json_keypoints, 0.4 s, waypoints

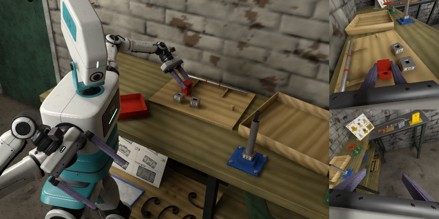R 250 -378 333, 76 0 -65, -37 -82 -43, 128. L 365 638 71, 69 -40 -61, -51 -86 0, 41. Base. Camera 503 -999 1025, -13 82 -56, 99 17 2
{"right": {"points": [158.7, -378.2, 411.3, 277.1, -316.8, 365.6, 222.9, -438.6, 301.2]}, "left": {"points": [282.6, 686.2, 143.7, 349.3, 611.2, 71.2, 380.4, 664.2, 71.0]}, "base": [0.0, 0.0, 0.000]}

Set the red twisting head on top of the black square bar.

{"right": {"points": [157.9, -378.9, 411.1, 276.3, -317.4, 365.5, 222.1, -439.2, 301.1]}, "left": {"points": [295.7, 668.3, 183.5, 372.8, 610.6, 111.1, 383.5, 628.8, 111.1]}}
